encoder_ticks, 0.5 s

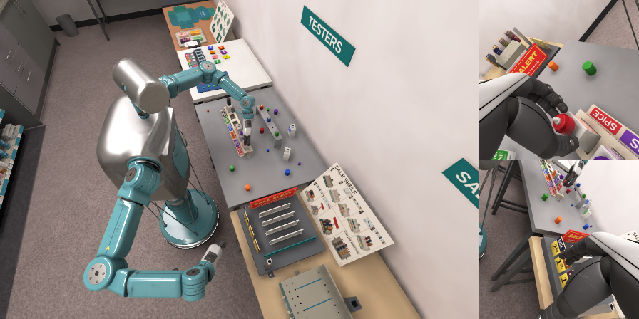R joints 124 116 -114 108 113 -81 -67, 280 -484 188, 0 0 -100, 51 86 0, 96, tips 15 -12 123, 21 106 124, 4 106 125. L joints 87 45 -101 88 118 -51 -62, 474 166 100, -2 1 -100, 1 100 1, 35, tips 15 -21 124, 24 -72 125, 6 -72 125. Torso joints 342. Base. Camera 380 -660 1114, 3 56 -83, 100 -9 -2
3462,3364,755,3271,3335,1131,1286,96,15,-12,123,21,106,124,4,106,125,3035,2561,904,3053,3386,1462,1345,35,15,-21,124,24,-72,125,6,-72,125,342,0,0,2048

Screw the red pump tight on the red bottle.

3461,3364,751,3270,3334,1134,1285,96,15,-12,123,21,106,124,4,106,125,3186,2608,675,3266,2942,1744,2152,36,15,-21,124,24,-72,125,6,-71,125,343,0,0,2048
